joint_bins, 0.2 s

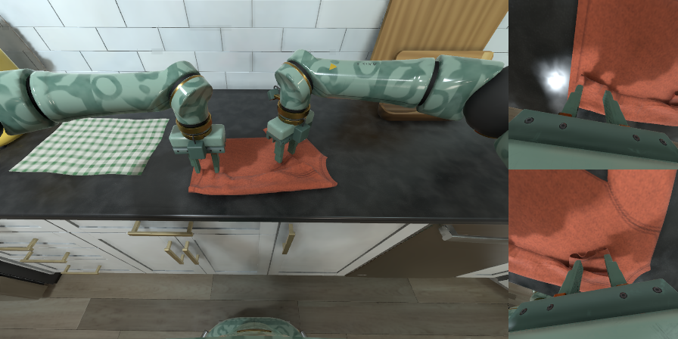R joints 104 21 -101 86 -115 97 -6, 528 -85 211, 1 0 -100, 64 -76 1, 40. L joints 102 31 -98 101 -119 101 41, 480 122 209, -1 1 -100, 4 -100 -1, 38. Torso joints 307. Base. Head 0 50. Camera 155 0 588, 64 0 -77, 0 -100 0

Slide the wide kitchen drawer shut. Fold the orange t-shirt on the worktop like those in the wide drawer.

124 124 126 121 128 127 126 93 124 128 127 127 126 125 129 88 128 128 128 128 128 128
